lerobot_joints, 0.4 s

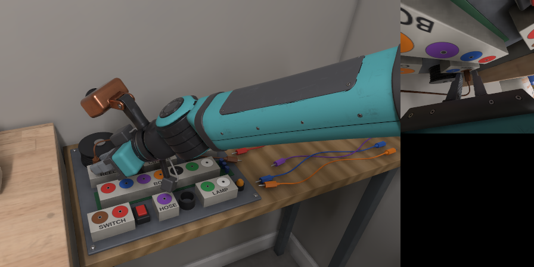R joints -39 -1 122 70 19 -83, 556 496 45, 38 71 -59, -88 48 0, 23. Camera 52 408 461, 80 -18 -57, -18 -98 5
{"j1.pos": -39.5, "j2.pos": -0.6, "j3.pos": 122.4, "j4.pos": 70.3, "j5.pos": 18.8, "j6.pos": -82.7, "grip.pos": 21}

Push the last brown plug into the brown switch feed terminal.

{"j1.pos": -39.1, "j2.pos": -1.7, "j3.pos": 122.5, "j4.pos": 68.4, "j5.pos": 19.6, "j6.pos": -80.8, "grip.pos": 22}
